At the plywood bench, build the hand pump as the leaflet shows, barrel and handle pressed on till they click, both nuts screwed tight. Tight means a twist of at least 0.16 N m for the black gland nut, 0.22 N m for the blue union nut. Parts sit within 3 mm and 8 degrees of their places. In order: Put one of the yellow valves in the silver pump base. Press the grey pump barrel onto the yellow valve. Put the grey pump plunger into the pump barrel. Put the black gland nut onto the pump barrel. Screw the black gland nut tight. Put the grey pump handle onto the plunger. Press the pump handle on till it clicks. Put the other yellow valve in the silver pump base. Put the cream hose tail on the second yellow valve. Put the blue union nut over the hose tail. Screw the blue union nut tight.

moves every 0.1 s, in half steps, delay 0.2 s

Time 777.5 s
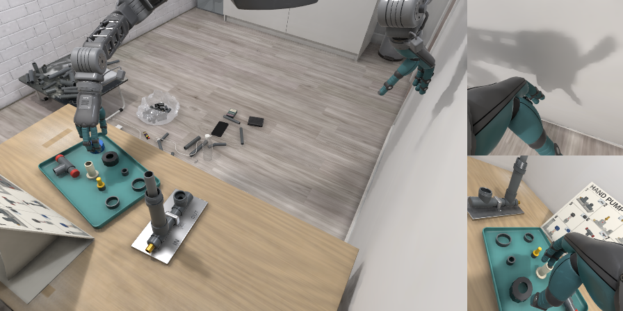C545 R409670426502600498497498400060t515509625i524584625m507584626r490540566e420614540 L613613422494600500403494476096t515512623i521394624m504394625r487393622e639539489

hold
hold
hold
R512518499
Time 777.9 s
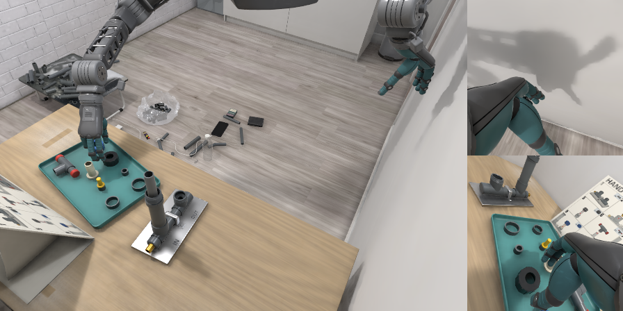C545 R409677427501600500503500400060t515509625i524584625m507584626r490540566e420615538 L613613422494600500403494476096t515512623i521394624m504394625r487393622e639539489

R521536496e504508495
R521544498
R509540500t500505500i500494500m500494500
R502526501t500511500i500488500m500488500
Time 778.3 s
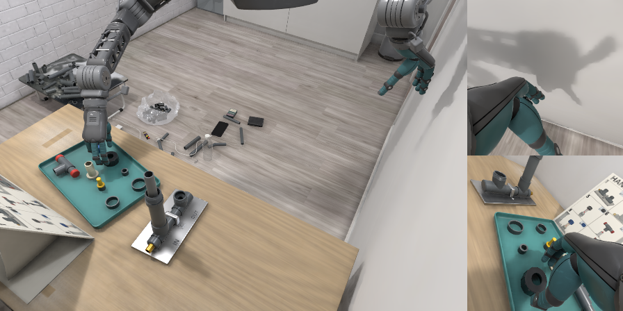C545 R412682426501600500502500400060t515509625i524584625m507584626r490540566e420616538 L613613422494600500403494476096t515512623i521394624m504394625r487393622e639539489

R500510500i500488500m500488500
Rt500511500i500495500m500494500
Rt500500499
Rt501508498i499495499m499495498r500500499
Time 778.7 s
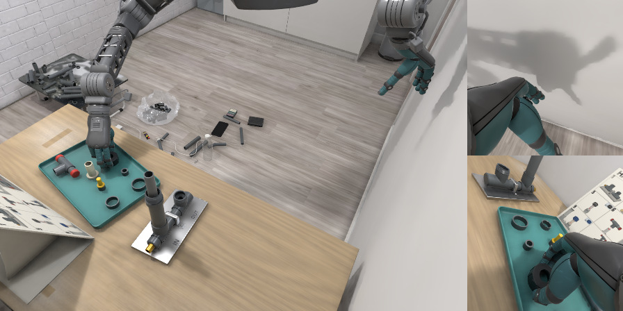C545 R412687426501600500502500400042t515517625i524574626m507574626r490540566e421617537 L613613422494600500403494476096t515512623i521394624m504394625r487393622e639539489

Rt501515497i499490498m499491497r500500497
Rt502522495i499488497m499489496
Rm500490497r500500497
Rt502523495i499489498m500489497r500500497
hold
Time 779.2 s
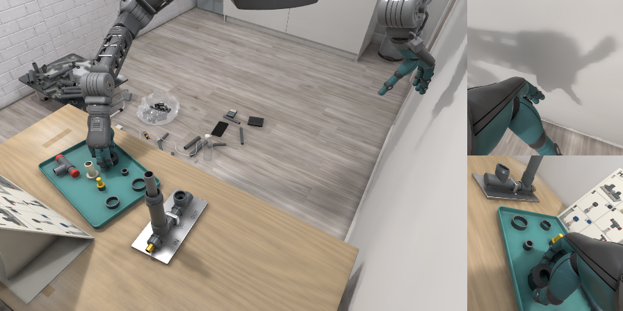C545 R412687426501600500502500400040t515518624i524572625m506572625r490540564e421617537 L613613422494600500403494476096t515512623i521394624m504394625r487393622e639539489

Rr500500497
hold
R500496500t501522495r500501497
R501476498
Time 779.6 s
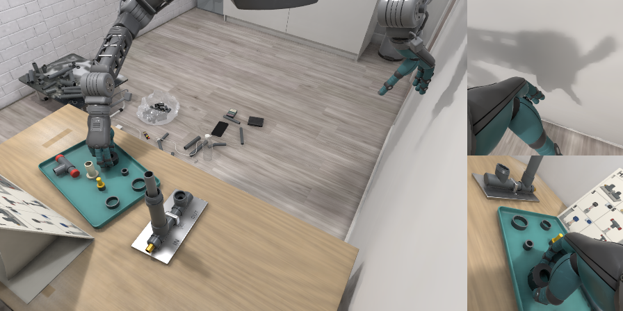C545 R412687426501600500502500400039t515518624i524572625m506572625r490541560e421617537 L613613422494600500403494476096t515512623i521394624m504394625r487393622e639539489

R503450493
R517430472500504500500r500501498
R532424453500506500500
R542424440500506500500
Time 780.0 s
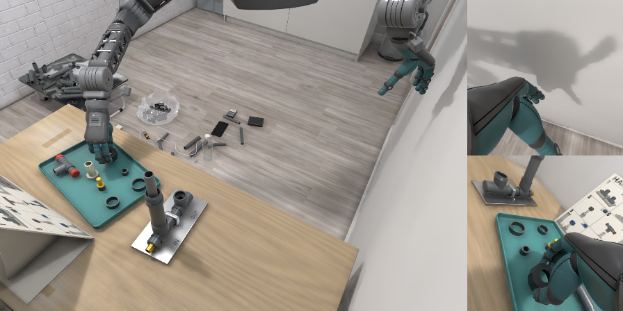C545 R413680425501600500502500400039t515518624i524572625m506572625r490542557e420616537 L613613423494600500403494476096t515512623i521394624m504394625r487393622e639539489

R544426436500506500500
R544430434500506500500
R547432433500506500500
R550432432500504500500
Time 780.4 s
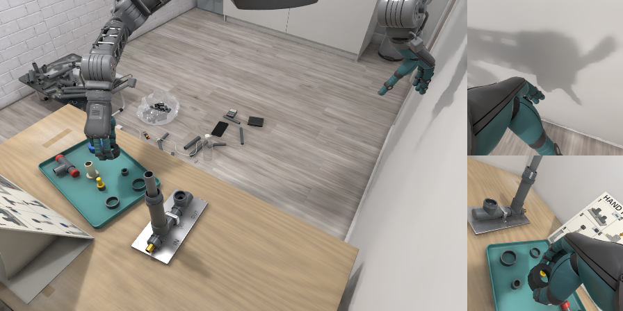C545 R421664413501600500497500400039t515518624i524572625m506572625r490542556e418616529 L613613422494600500403494476096t515512623i521394624m504394625r487393622e639539489

R548434432498504499500
R548436432498506499500
R550436432
R552436431500504500500e489452412
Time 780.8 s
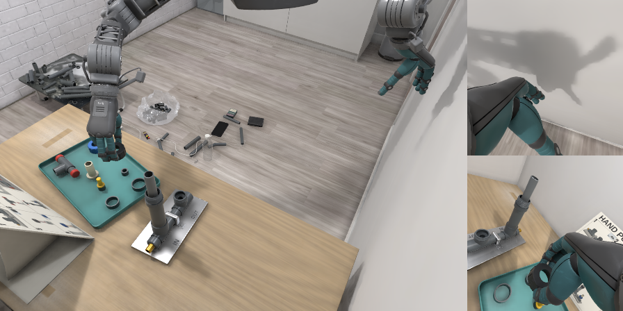C545 R432650398501600499494499400039t515518624i524572625m506572625r490542556e415613513 L613613422494600500403494476096t515512623i521394624m504394625r487393622e639539489

R551440429500504500500
R551442431498504499500i498488497r500501500
R550444432498504499500
R547448438498504499500
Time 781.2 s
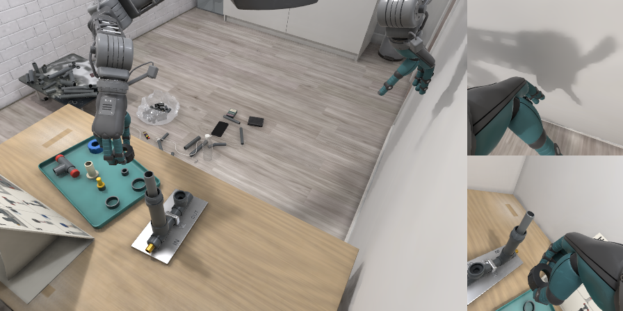C545 R442637383501600499491500400039t515518624i524572625m506572625r490542556e413604495 L613613422494600500403494476096t515512623i521394624m504394625r487393622e639539489

R544452441e546514426
R547458442498502499500e560530428
R555462441500502500500
R550472446
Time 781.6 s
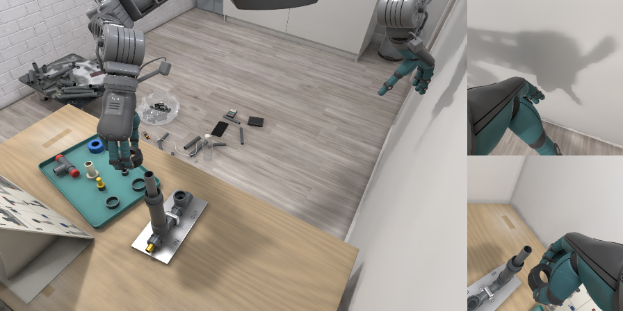C545 R452627370501600499488499401039t514518624i524572625m506572625r490543556e418600479 L613613422494600500403494476096t515512623i521394624m504394625r487393622e639539489

R539492462
R525506483498502499500
R512508497
R503502499
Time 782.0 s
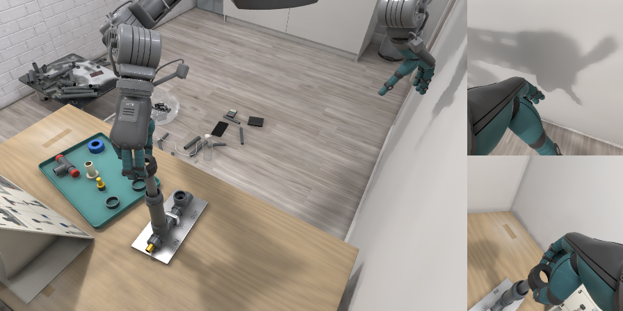C545 R461623361501600499487499401039t514518624i524572625m506572625r490543556e430603466 L613613422494600500403494476096t515512623i521394624m504394625r487393622e639539489

hold
hold
hold
hold
R499504502
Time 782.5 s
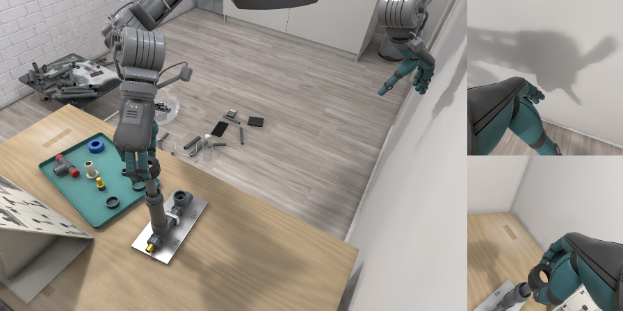C545 R462623360501600498487499401039t514518624i524572625m506572625r490543556e431604465 L613613422494600500403494476096t515512623i521394624m504394625r487393622e639539489

R498508504
R498512504
R499512502
R500512500
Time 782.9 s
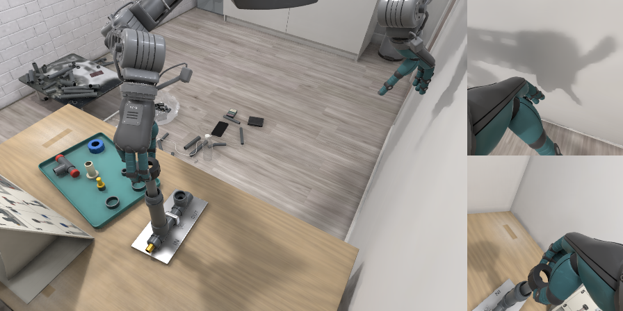C545 R462624361501600498487498401039t514518624i524572625m506572625r490543556e431604466 L613613422494600500403494476096t515512623i521394624m504394625r487393622e639539489

R500512500
R500512500
R500512500
R501510498
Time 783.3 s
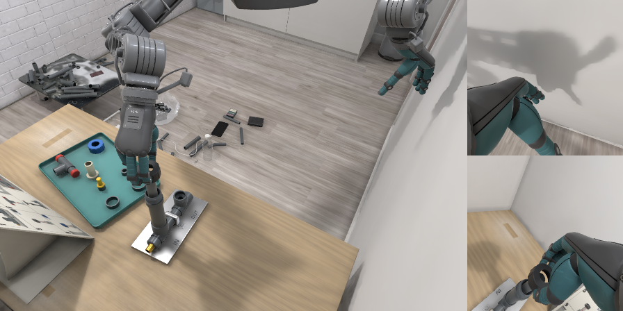C545 R462627361501600498486499401039t514518624i524572625m506572625r490543556e430605467 L613613422494600500403494476096t515512623i521394624m504394625r487393622e639539489

R501512498
R500512500
R499512502
R500510500
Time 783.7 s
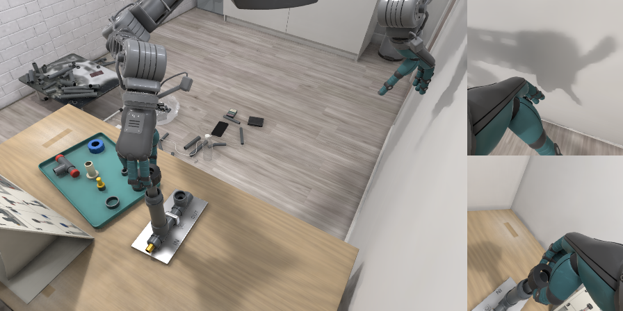C545 R462629361501600498487498401039t514518624i524572625m506572625r490543556e431606467 L613613422494600500403494476096t515512623i521394624m504394625r487393622e639539489

R500506500
hold
R500500500
hold
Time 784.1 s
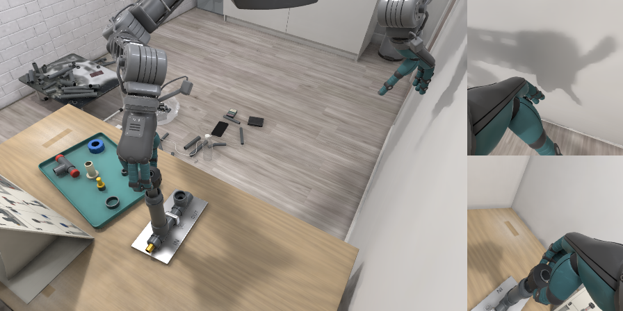C545 R462631361501600498486499401039t514518624i524572625m506572625r490543556e431606467 L613613422494600500403494476096t515512623i521394624m504394625r487393622e639539489

R501502498
R500514500
R500528500
R500536500
R500538500
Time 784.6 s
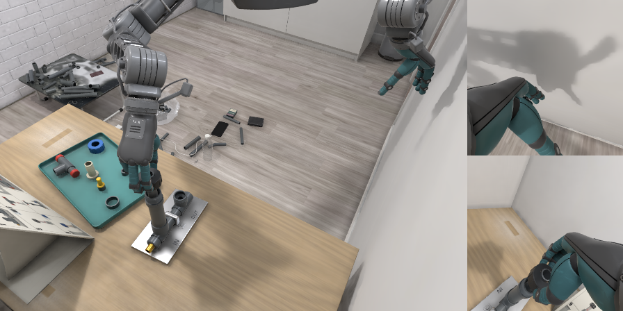C545 R462633361501600498487498401039t514518624i524572625m506572625r490543556e431607468 L613613422494600500403494476096t515512623i521394624m504394625r487393622e639539489

R500536500499500502500
R500534500
R500522500
hold
